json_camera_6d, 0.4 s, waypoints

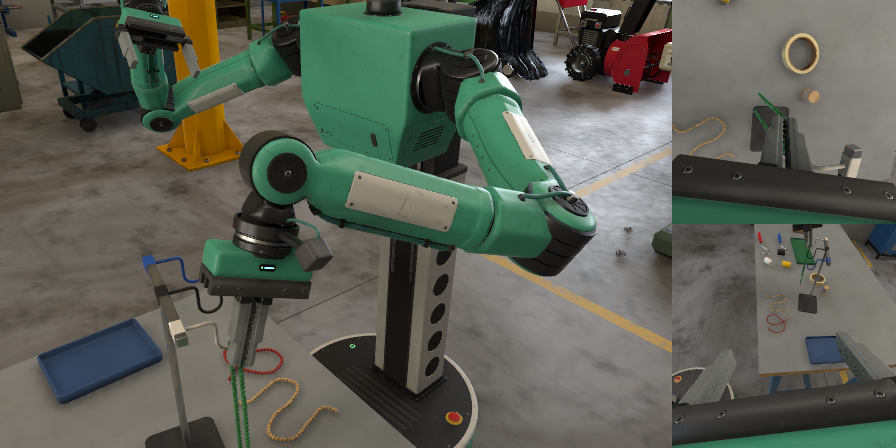R -318 -294 1075, 38 82 -42, -76 2 -65, 110. L -103 141 635, -21 96 17, -87 -10 -49, 4. Camera 1530, 1 -88 -47
{"right": {"position": [-0.318, -0.294, 1.075], "rotation": [0.525, -0.567, -0.635, -0.759, 0.025, -0.650], "gripper": 0.110}, "left": {"position": [-0.103, 0.141, 0.635], "rotation": [0.452, 0.253, -0.855, -0.867, -0.098, -0.488], "gripper": 0.004}}

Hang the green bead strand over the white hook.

{"right": {"position": [-0.318, -0.295, 1.075], "rotation": [0.526, -0.567, -0.634, -0.759, 0.024, -0.650], "gripper": 0.110}, "left": {"position": [-0.104, 0.142, 0.635], "rotation": [0.452, 0.253, -0.855, -0.867, -0.098, -0.488], "gripper": 0.015}}
